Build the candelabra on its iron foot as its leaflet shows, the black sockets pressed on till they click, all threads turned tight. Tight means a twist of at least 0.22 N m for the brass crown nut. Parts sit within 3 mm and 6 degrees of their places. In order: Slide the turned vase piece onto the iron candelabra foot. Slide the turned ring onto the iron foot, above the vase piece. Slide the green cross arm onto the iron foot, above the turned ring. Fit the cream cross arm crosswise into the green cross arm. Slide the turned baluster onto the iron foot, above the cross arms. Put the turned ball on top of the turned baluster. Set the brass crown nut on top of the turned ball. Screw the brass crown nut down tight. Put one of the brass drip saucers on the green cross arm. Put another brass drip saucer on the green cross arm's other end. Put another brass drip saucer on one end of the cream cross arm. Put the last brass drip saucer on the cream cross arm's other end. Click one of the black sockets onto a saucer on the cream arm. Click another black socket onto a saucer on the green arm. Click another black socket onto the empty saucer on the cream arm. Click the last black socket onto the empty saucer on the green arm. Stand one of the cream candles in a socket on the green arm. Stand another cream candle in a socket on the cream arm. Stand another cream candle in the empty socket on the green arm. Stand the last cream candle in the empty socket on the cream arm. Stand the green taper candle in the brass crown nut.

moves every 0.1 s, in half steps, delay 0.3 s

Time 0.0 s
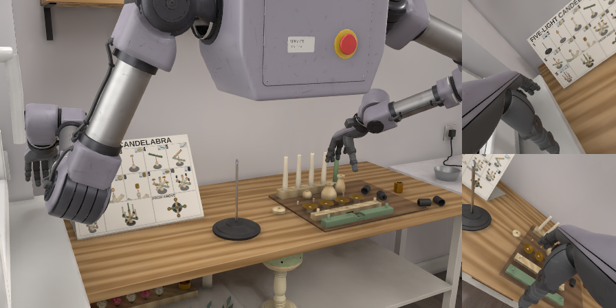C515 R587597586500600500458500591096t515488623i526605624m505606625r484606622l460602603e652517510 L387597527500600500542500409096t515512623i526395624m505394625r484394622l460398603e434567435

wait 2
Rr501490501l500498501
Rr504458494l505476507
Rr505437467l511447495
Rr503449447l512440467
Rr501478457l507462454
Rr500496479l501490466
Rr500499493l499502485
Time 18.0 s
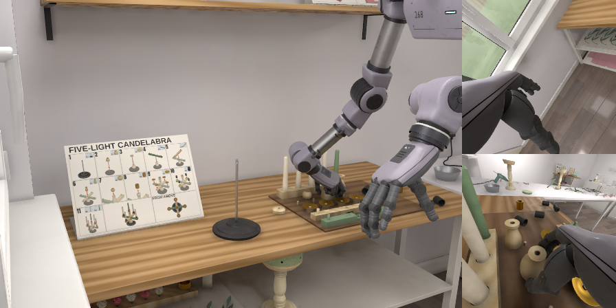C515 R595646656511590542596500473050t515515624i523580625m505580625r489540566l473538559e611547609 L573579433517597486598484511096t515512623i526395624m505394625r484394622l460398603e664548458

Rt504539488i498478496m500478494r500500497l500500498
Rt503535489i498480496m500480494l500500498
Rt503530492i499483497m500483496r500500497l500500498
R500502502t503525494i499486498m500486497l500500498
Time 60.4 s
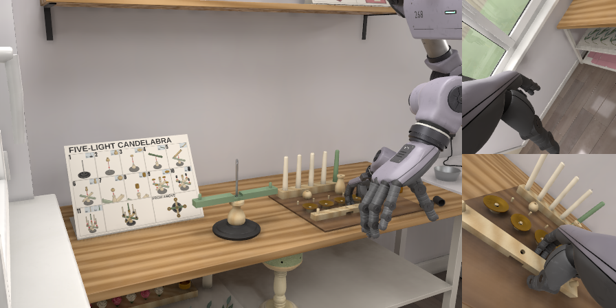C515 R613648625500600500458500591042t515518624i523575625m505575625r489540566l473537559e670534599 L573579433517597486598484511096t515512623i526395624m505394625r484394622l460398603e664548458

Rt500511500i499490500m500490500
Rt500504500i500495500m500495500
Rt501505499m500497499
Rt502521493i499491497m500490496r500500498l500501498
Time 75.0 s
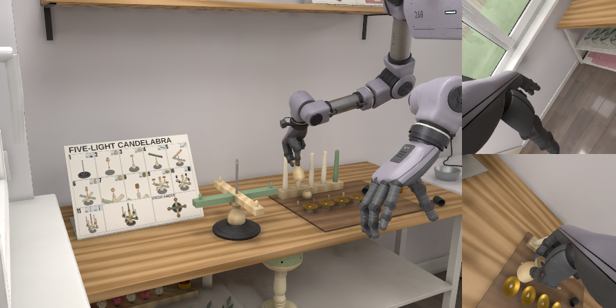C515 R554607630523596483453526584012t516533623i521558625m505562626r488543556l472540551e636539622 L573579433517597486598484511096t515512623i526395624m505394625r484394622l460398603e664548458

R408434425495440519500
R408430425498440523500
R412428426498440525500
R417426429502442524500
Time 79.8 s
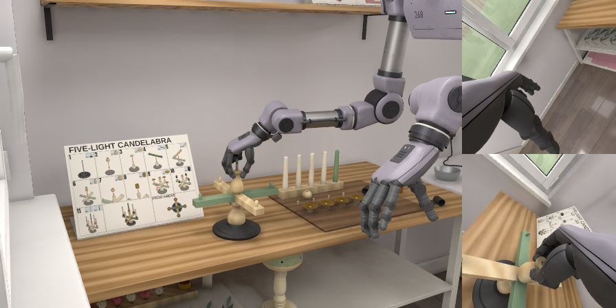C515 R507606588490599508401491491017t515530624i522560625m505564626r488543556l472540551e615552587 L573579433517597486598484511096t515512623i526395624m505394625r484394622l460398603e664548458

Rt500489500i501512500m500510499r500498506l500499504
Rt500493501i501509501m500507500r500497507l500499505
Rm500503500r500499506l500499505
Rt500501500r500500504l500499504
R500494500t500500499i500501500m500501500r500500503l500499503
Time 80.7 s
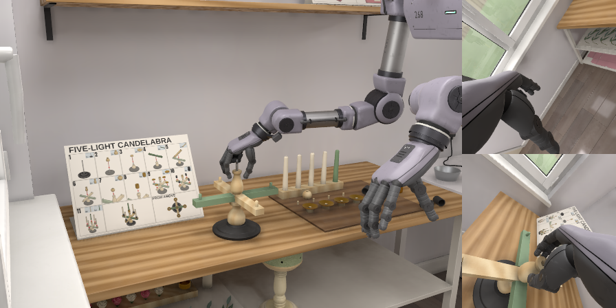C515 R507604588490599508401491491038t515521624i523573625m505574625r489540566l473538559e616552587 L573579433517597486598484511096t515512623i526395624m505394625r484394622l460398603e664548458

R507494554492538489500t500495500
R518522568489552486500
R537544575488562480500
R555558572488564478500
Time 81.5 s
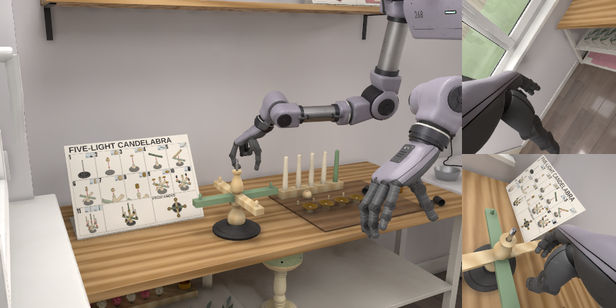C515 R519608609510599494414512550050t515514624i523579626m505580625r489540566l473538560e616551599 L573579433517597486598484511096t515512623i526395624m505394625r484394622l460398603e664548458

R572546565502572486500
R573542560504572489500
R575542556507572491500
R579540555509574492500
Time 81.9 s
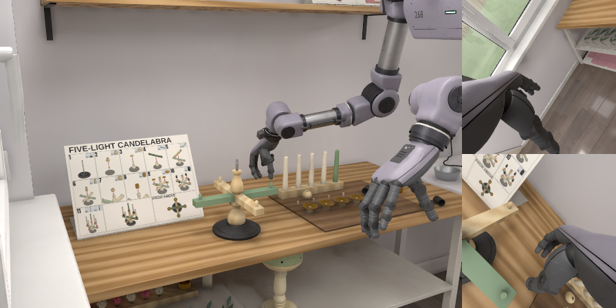C515 R534619623517597484454522586050t515514624i523579626m505580625r489540566l473538560e618549604 L573579433517597486598484511096t515512623i526395624m505394625r484394622l460398603e664548458

R576536552513574496500
R578534551516570497500
R581532555518570497500
R579528559520568499500
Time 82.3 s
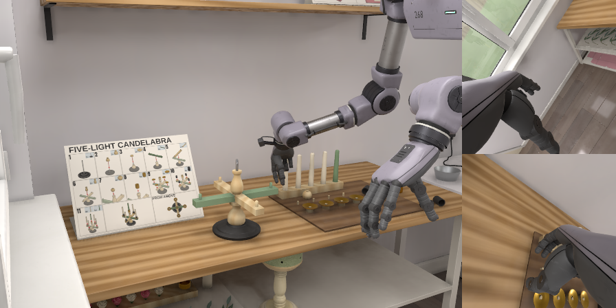C515 R550627634511598481506518598050t515514624i523579625m505580625r489540566l473538560e620548607 L573579433517597486598484511096t515512623i526395624m505394625r484394622l460398603e664548458

R578524562523566502500
R572522563523558502500
R554514556519542503500
R532508543513526504500
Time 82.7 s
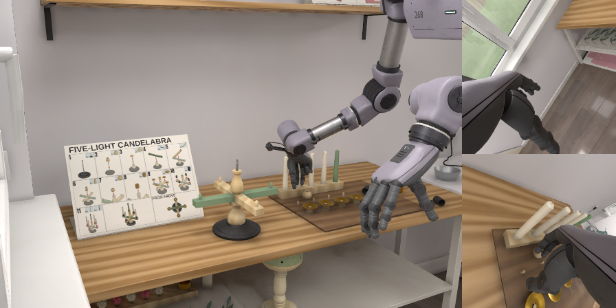C515 R567634647504600491553505585050t515514624i523579626m505580625r489540566l473538560e622547611 L573579433517597486598484511096t515512623i526395624m505394625r484394622l460398603e664548458

R516504524506512501500
hold
hold
hold
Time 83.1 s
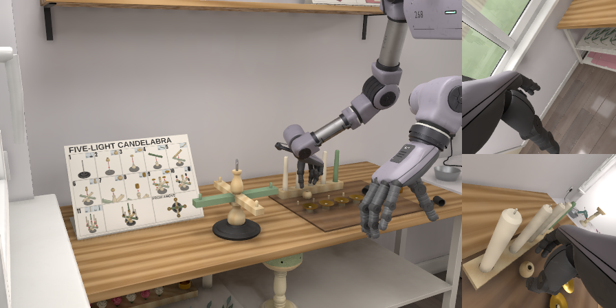C515 R575636657501600501571499571050t515514624i523579626m505580625r489540566l473538560e622545615 L573579433517597486598484511096t515512623i526395624m505394625r484394622l460398603e664548458

R498514500
R498530500
R500536498
R500534498t500503500i500498500m500498500
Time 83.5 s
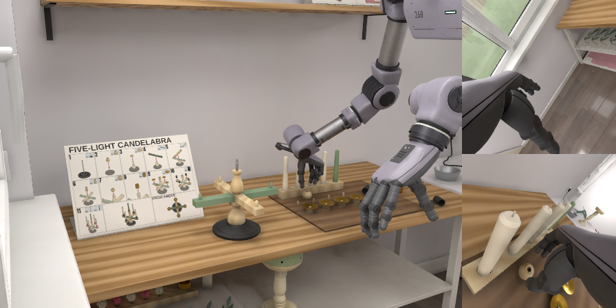C515 R575637657502600501571498571050t515514624i523579626m505580625r489540566l473538560e621545614 L573579433517597486598484511096t515512623i526395624m505394625r484394622l460398603e664548458

R500530500t500507500i499495500m500495500
R498524500t500510500i499491500m500492500
R500512500t500505500i500495500m500490500
R500504500t500504500i499494500m500495500
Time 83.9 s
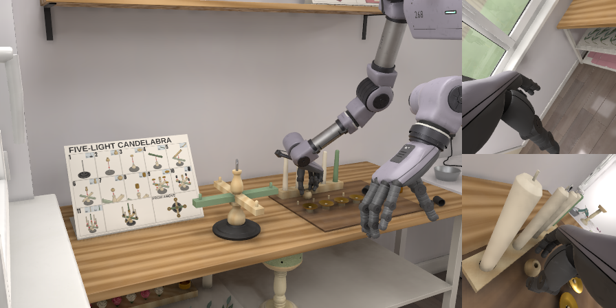C515 R575644657502600501571498571045t515517624i523577626m505578625r489540566l473538560e615547610 L573579433517597486598484511096t515512623i526395624m505394625r484394622l460398603e664548458

Rt500503500i500495500m500496500
Rt500504500i499494500m500496500
Rt501506499i500496499m500496499
Rt502522494i499490497m500490496r500501498l500500498
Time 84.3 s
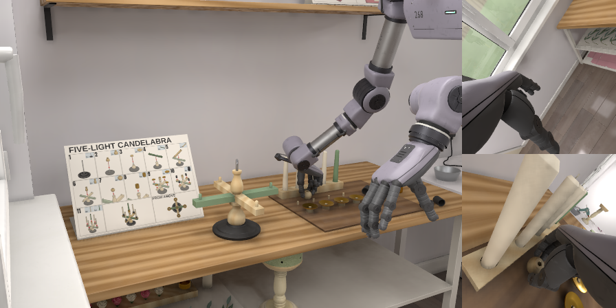C515 R575646657502600501571498571031t515523625i522569626m505570625r489540566l473538560e613547609 L573579433517597486598484511096t515512623i526395624m505394625r484394622l460398603e664548458

Rt504536486i499483494m500484493r500500497
Rt504537484i499482494m500483492r500500497l500500497
Rt504537484i498480493m500481492r500500497
Rt504535486i498481494r500500497l500500498
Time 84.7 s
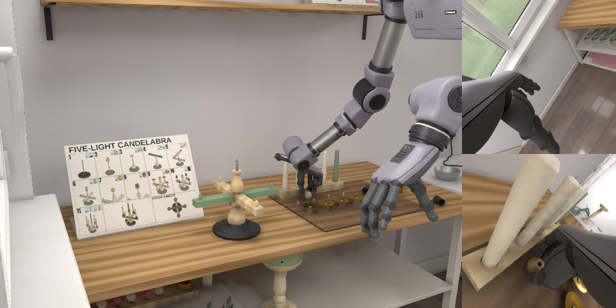C515 R575646657502600501571498571026t515526624i522567625m505567625r489540564l473538558e613547609 L573579433517597486598484511096t515512623i526395624m505394625r484394622l460398603e664548458

Rt504533487m500482493r500500497l500500498
Rt504530489i499484495m500484494r500500497l500500498
R500496500t504524492i499487496m500487495r500501497l500500498
R500476500t503521493i499489497m500489496l500501498
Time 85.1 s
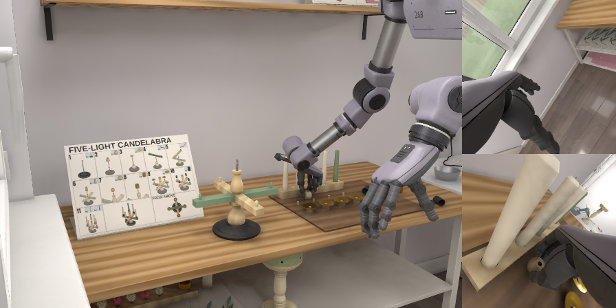C515 R575646657502600501571498571026t514527624i522567625m505567625r489540560l473538555e613547609 L573579433517597486598484511096t515512623i526395624m505394625r484394622l460398603e664548458

R498454498t503519494r500501498l500501498
R494448487493494497500t503518495i499490498m500490497r500501498l500501498
R485456470487484494500t503520494i499490497m500489496r500501499
R465464449476470492500t503524493i499488497m500488496r500501499l500501499
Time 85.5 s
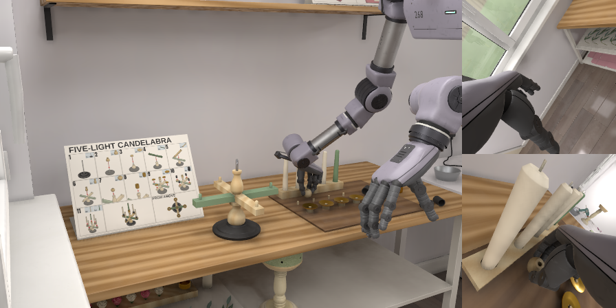C515 R575641657502600501571498571026t515526624i522567625m505568625r488541557l473539553e618546612 L573579433517597486598484511096t515512623i526395624m505394625r484394622l460398603e664548458

R446468434468456491500t502525492i499487496m500488495
R431468431464444494500t503527491i499486496m500487495r500501500l500501499
R424464434465436498500
R423460440468432502500
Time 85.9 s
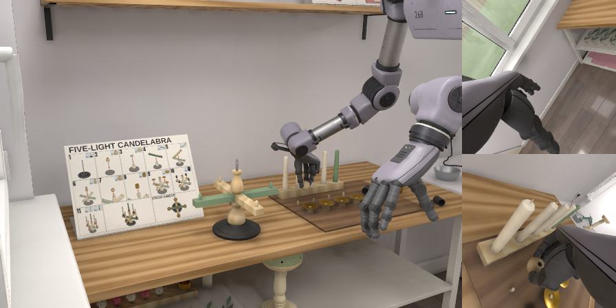C515 R568633647508599487555507583026t515526624i522567625m505567625r488542556l472540551e621546613 L573579433517597486598484511096t515512623i526395624m505394625r484394622l460398603e664548458

R423456442468432503500
R428454446473432507500
R428452446475428510500t503525492i499487496
R430452445478430512500
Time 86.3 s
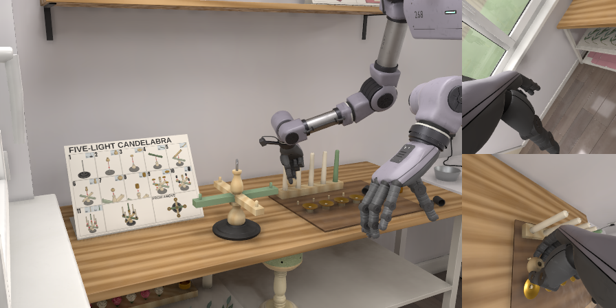C515 R552624633519593470510529595026t515526624i522567625m505567625r488543556l472540551e619546612 L573579433517597486598484511096t515512623i526395624m505394625r484394622l460398603e664548458

R432448445482430513500
R434446444485430517500
R438446444487430518500
R439442443492430522500
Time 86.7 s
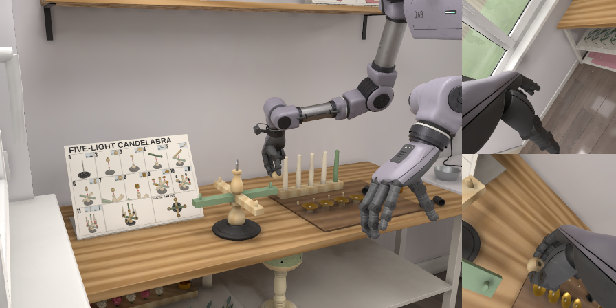C515 R537613621529591468459541581026t515526624i522567625m505567625r488543556l472540551e616547611 L573579433517597486598484511096t515512623i526395624m505394625r484394622l460398603e664548458

R439440443494430525500
R444440445497432527500
R444436447499432529500
R446434446502434532500
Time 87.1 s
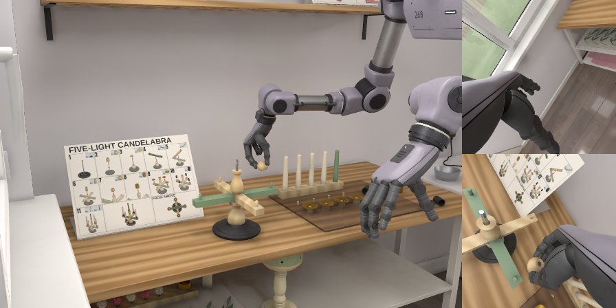C515 R524601609529593478419536546026t515526624i522567625m505567625r488543556l472540551e613547609 L573579433517597486598484511096t515512623i526395624m505394625r484394622l460398603e664548458

R448434446504436534500
R460442454507444531500
R467452463509452529500
R480480477508466521500
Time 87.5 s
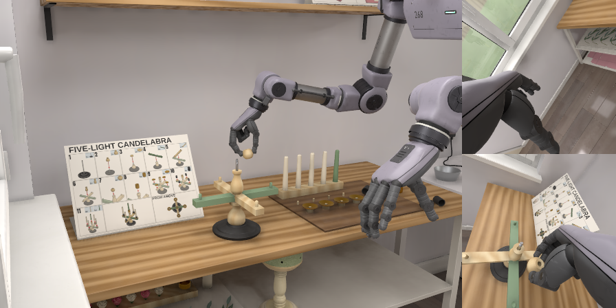C515 R512587598514599491401514501026t515526624i522567625m505567625r488543556l472540551e610547607 L573579433517597486598484511096t515512623i526395624m505394625r484394622l460398603e664548458

R487504486504480513500
R495512495501492504500
hold
R500500500500500500500
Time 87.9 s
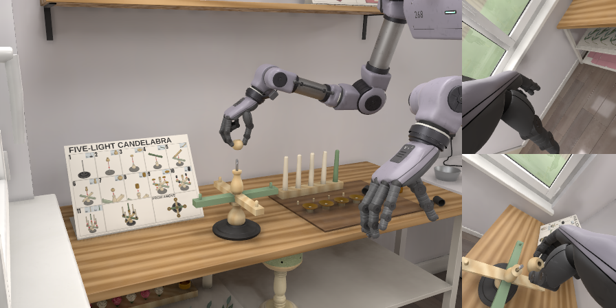C515 R506582592500600499403499475026t515526624i522567625m505567625r488543556l472540551e609548605 L573579433517597486598484511096t515512623i526395624m505394625r484394622l460398603e664548458

hold
hold
R499504494498500500500
R500508488
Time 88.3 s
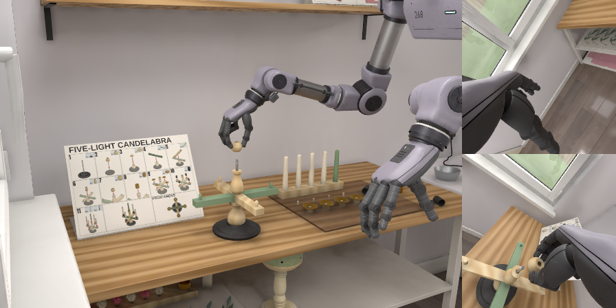C515 R506583592499600499403499474026t515526624i522567625m505567625r488543556l472540551e609548605 L573579433517597486598484511096t515512623i526395624m505394625r484394622l460398603e664548458

R502508487498500500500
R502508489498500500500
R501508494498500500500
R501508494
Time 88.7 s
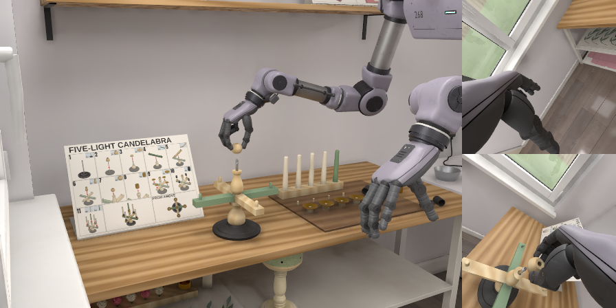C515 R506584590499600497403499474026t515526624i522567625m505567625r488543556l472540551e609549603 L573579433517597486598484511096t515512623i526395624m505394625r484394622l460398603e664548458

R499514496
R500518498
R500518500
R500514500
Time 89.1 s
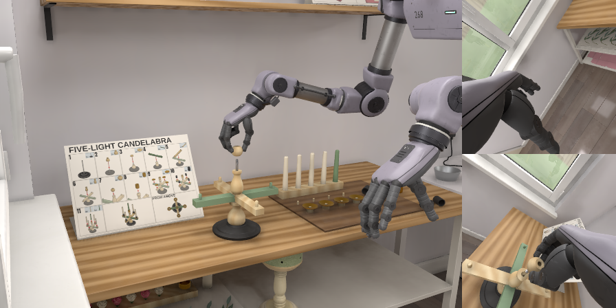C515 R506586589499600497403498474026t515526624i522567625m505567625r488543556l472540551e610549602 L573579433517597486598484511096t515512623i526395624m505394625r484394622l460398603e664548458

R500510500
R500508500
hold
hold
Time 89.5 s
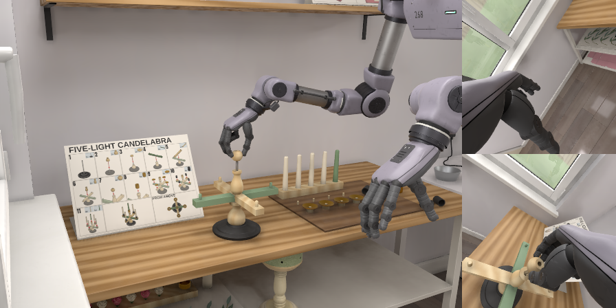C515 R506589589499600497403498474026t515526624i522567625m505567625r488543556l472540551e610549601 L573579433517597486598484511096t515512623i526395624m505394625r484394622l460398603e664548458

hold
R500520500
R500540500
R502538500
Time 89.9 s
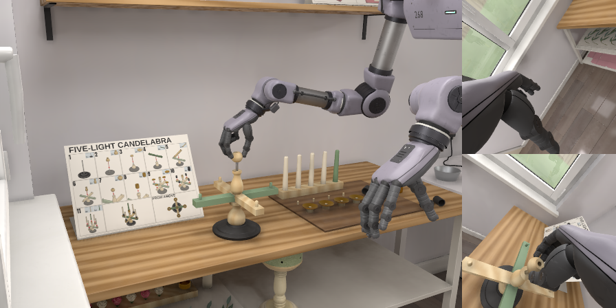C515 R506590589499600497403498474026t515526624i522567625m505567625r488543556l472540551e610550601 L573579433517597486598484511096t515512623i526395624m505394625r484394622l460398603e664548458

R500526500500500502500
R500514500t502524492i499488496
hold
hold
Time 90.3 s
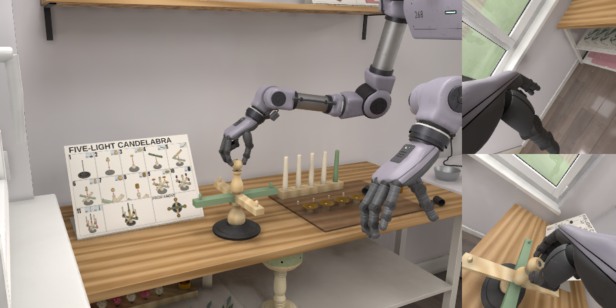C515 R506597589499600497403498474026t515526624i522567625m505567625r488543556l472540551e611550599 L573579433517597486598484511096t515512623i526395624m505394625r484394622l460398603e664548458

Rt501513497i500494499m500494498
Rt501500500i500500501m500499500
Ri500501500m500501500
Rt500499500
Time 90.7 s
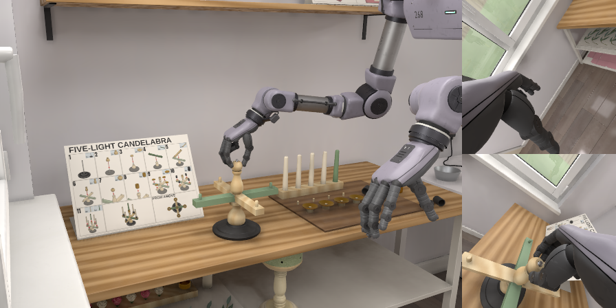C515 R506597589498600497403497474027t514525624i522567625m505567625r488543556l472540551e611550599 L573579433517597486598484511096t515512623i526395624m505394625r484394622l460398603e664548458

Ri500501500m500501500
Rt500499500i500501500m500501500
Rt500496500i500505500m500505500
Rt500495500i501506500m500507500r500498504l500499504
Rt500496500i500504500m500505500r500497506l501497505
Rt500499500m500502500r500497507l501498506
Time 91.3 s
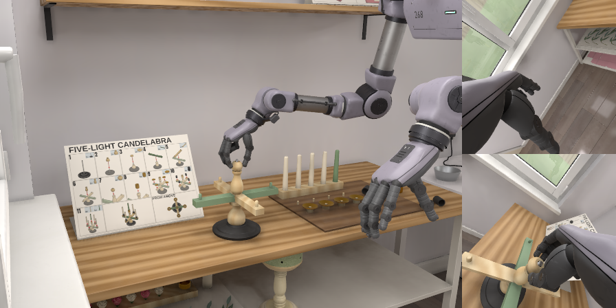C515 R506598589498600497403498474032t515522624i522569626m505569625r488543556l472540551e611550599 L573579433517597486598484511096t515512623i526395624m505394625r484394622l460398603e664548458

R500486500t500499500i500502500m500501500r500499506l500499505
R500460502t500499500m500501500
R504448511498508498500t500498500i500503500m500502500l500500502
R513462530497520496500t500496500i500504500m500504500r500500501
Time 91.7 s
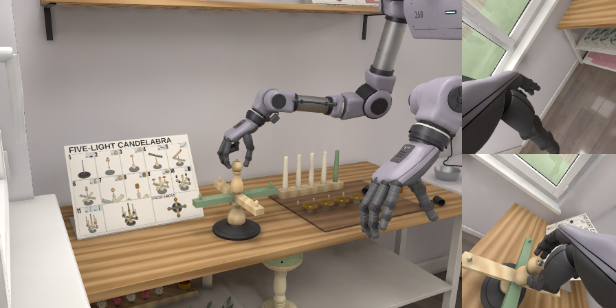C515 R506597589499600497403498474041t515518624i523574626m505575625r489540563l473537556e611550599 L573579433517597486598484511096t515512623i526395624m505394625r484394622l460398603e664548458

R531488551498532490500m500503500
R553514570499542482500
R570540575500546476500
R584558573501546471500
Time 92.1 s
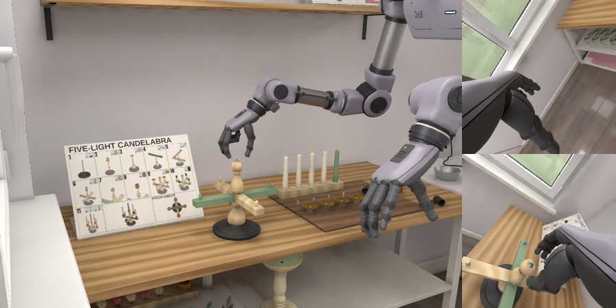C515 R509589593500600495401499484048t515516624i523578626m505578625r489540566l473537559e614549605 L573579433517597486598484511096t515512623i526395624m505394625r484394622l460398603e664548458

R589564568501546469500
R592564565501546469500
R597566567503548471500
R601564566505548473500
